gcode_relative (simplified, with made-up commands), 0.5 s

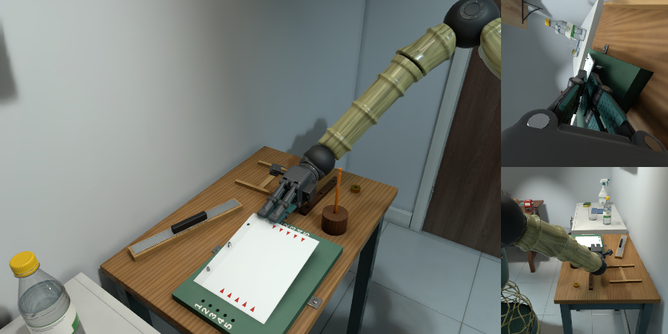R 703 130 834, -6 99 -14, 1 -14 -99, 6. Base. Camera 308 639 1375, 56 -63 -53, -76 -64 -4

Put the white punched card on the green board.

G91 G1 X0.7 Y-9.4 Z1.8 A0.0 B0.0 C0.0 S24.0
